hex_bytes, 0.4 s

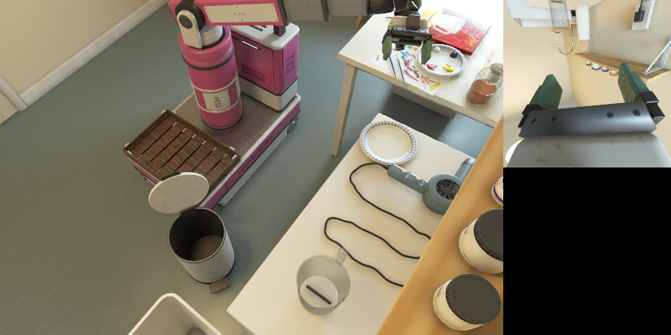R 364 723 787, -15 28 -95, 99 13 -11, 94. Camera 1792, -7 85 53, 100 8 0

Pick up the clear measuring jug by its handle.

7FD7B09228A17C49E4000
